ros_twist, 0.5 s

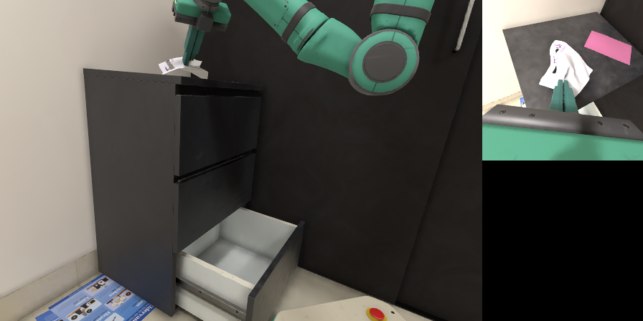R 459 348 805, 67 15 -73, 22 -98 -1, 2. Camera -329 413 746, 92 -29 -27, -28 -96 9

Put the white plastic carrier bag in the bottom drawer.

twist: {linear: {x: -0.106, y: -0.178, z: 0.058}, angular: {x: 0.00, y: -0.11, z: -0.48}}
gripper: {position: 0.000}
